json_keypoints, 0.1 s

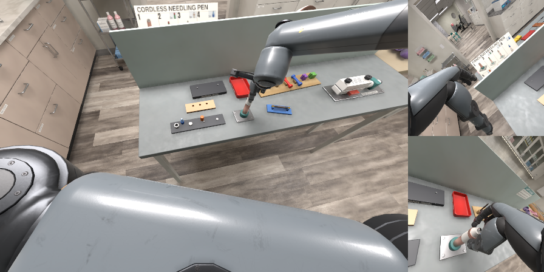R 551 -113 142, 2 -1 -100, 97 -26 2, 16, tips 17 25 124, 26 70 125, 6 44 75, -13 40 67. L 500 361 452, 0 -1 -100, -97 -26 0, 96, tips 17 13 122, 29 -106 123, 6 -107 125, -18 -107 121. Base. Head 10 62. Camera 114 11 551, 47 8 -88, 17 -98 0
{"right": {"points": [548.6, -111.1, 262.4, 533.6, -108.2, 142.0, 568.1, -117.3, 142.8], "thumb": [17.0, 24.6, 123.8], "index": [25.6, 69.9, 125.3], "middle": [5.6, 43.6, 74.8], "ring": [-13.1, 40.4, 66.6]}, "left": {"points": [499.4, 362.0, 571.8, 444.0, 346.2, 451.7, 555.9, 376.5, 452.0], "thumb": [16.9, 12.7, 122.0], "index": [29.1, -106.0, 123.5], "middle": [5.6, -106.9, 124.6], "ring": [-18.0, -107.0, 121.0]}, "base": [0.0, 0.0, 0.000], "head": [0.175, 1.077]}

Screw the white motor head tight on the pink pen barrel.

{"right": {"points": [549.7, -112.2, 262.3, 537.9, -112.4, 142.0, 566.4, -114.6, 142.6], "thumb": [17.0, 29.6, 123.8], "index": [25.6, 62.9, 125.3], "middle": [5.6, 43.7, 74.1], "ring": [-13.2, 40.0, 66.3]}, "left": {"points": [499.7, 362.3, 571.6, 444.3, 346.6, 451.4, 556.2, 377.0, 451.8]}, "head": [0.175, 1.075]}
